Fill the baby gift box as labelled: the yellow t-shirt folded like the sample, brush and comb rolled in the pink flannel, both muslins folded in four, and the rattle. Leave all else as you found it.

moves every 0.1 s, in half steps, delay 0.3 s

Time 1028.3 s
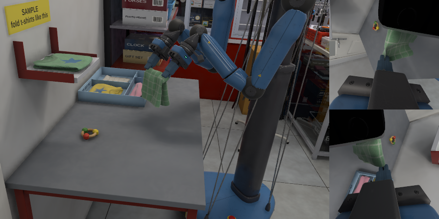C526 R485599563449573455443432455002e569605621 L504599539444573461557569545002e595602533

hold
hold
R500500500
hold
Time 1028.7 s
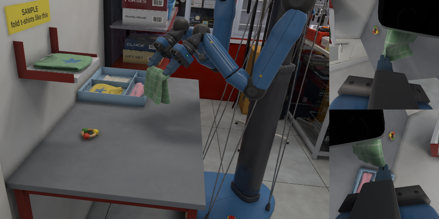C526 R487598566445572457441431459002e573605624 L504598541441572464559569541002e597603533

hold
hold
hold
hold
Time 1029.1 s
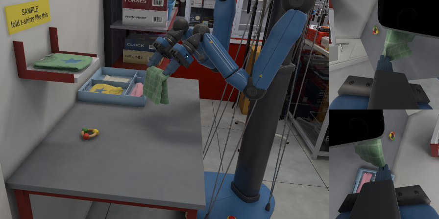C526 R487598566445572457441431459002e573605624 L504598541441572464559569541002e597603533

hold
hold
hold
hold
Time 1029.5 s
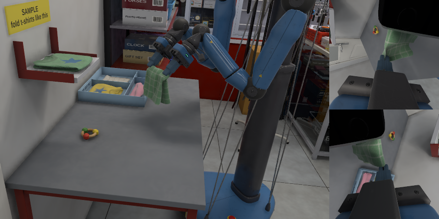C526 R487598566445572457441431459002e573605624 L504598541441572464559569541002e597603533

hold
hold
hold
hold
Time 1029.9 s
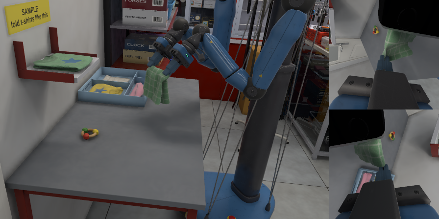C526 R487598566445572457441431459002e573605624 L504598541441572464559569541002e597603533

hold
hold
hold
hold
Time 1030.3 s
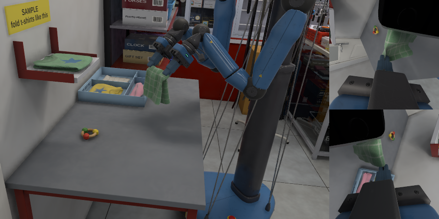C526 R487598566445572457441431459002e573605624 L504598541441572464559569541002e597603533

hold
hold
hold
hold
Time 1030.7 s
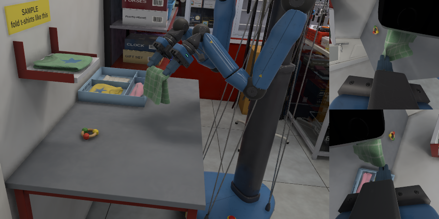C526 R487598566445572457441431459002e573605624 L504598541441572464559569541002e597603533

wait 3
B500499497
B500497488
B500494476
B500492464
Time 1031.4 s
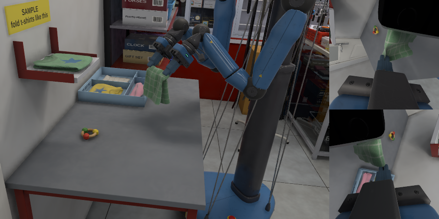C526 R487598566445572457441431459002e573605624 L504598541441572464559569541002e597603533

B499489453
B499487444
B499485437
B499484431
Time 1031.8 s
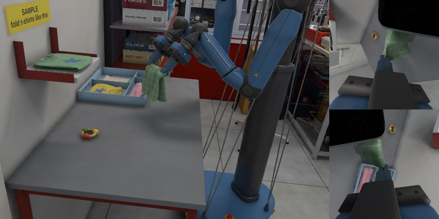C526 R485598577442572461438431463002e575605628 L501598550438572468562569537002e593603536

B498484427
B498483425
B499483426
B499484428
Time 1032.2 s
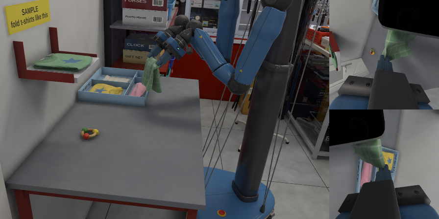C526 R484598607436572473432431476002e583605640 L495598578433572480568569524002e582603547

B499485433
B499486440
B499488448
B499490457
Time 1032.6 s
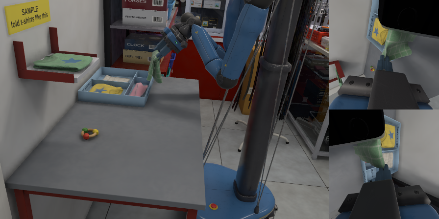C526 R493598646431572490428431494002e598605654 L495598616431572498572569506002e571603564

B500493468
B500496480
R499500499501502499500
hold
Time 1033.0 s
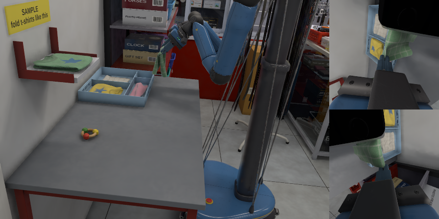C526 R502598668431572500428431505002e606605659 L500598637431572508572569495002e568603574

hold
hold
hold
R501500501
